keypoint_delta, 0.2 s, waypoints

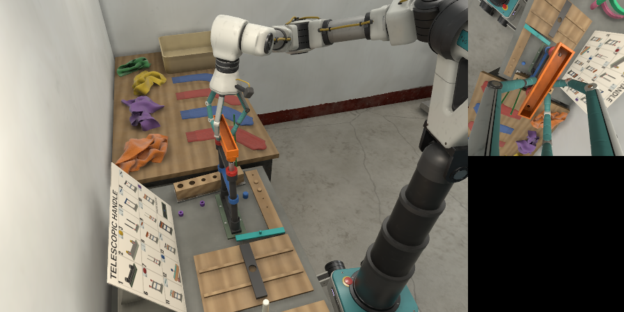R -43 575 773, -9 100 -2, -96 -10 -26, 35, tips 0 -29 199, 16 14 198, -17 14 197. Base. Camera 951, -1 65 76, 100 2 0

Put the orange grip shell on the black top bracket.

R500500500487499496515502504t500514497i493491497m506492498 B500500500
